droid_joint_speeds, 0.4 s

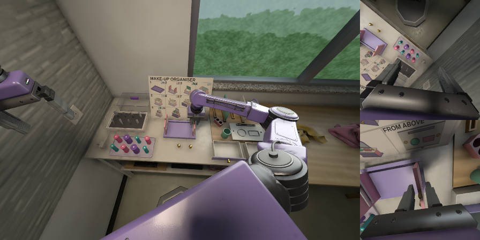R joints 48 64 118 108 -77 -104 -77, 462 -299 107, 0 0 -100, -49 -87 0, 30. L joints 151 45 56 102 -9 -117 86, 437 208 469, 0 0 -100, 0 100 0, 94. Torso joints 784. Base. Head -26 54. Camera 115 -32 730, 52 -25 -81, -43 -90 0

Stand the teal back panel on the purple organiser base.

[0.03, 0.01, 0.00, 0.02, 0.04, -0.03, 0.02, 0.68, 0.00, 0.00, 0.00, 0.00, 0.00, 0.00, 0.00, 0.00, 0.000, 0.000, 0.000, 0.000, 0.00, 0.00]
